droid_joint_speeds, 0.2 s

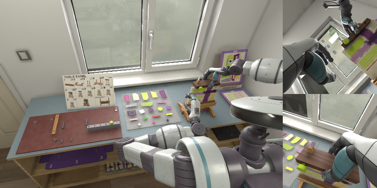R joints 137 52 -122 101 90 -35 50, 797 -191 322, -5 34 -94, 99 14 0, 54, tips 22 15 153, 30 88 155, 6 89 154. L joints 66 33 -79 128 -54 -85 64, 650 -4 277, 91 18 -38, -42 23 -88, 38, tips 22 -29 153, 34 -87 155, 9 -88 154. Torso joints 477. Base. Camera -179 419 1112, 74 -8 -67, -9 -100 2

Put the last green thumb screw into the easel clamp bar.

[0.00, 0.00, 0.00, 0.00, 0.00, 0.00, 0.00, 0.67, 0.000, 0.000, 0.000, 0.000, 0.000, 0.000, 0.000, 0.000, 0.000, 0.01, 0.49, 0.31, 0.30, 0.86, 0.07, 0.01, 0.68, 0.000, 0.000, 0.000, 0.000, 0.000, 0.000, 0.000, 0.000, 0.000, -0.001, 0.000, 0.000, 0.00]
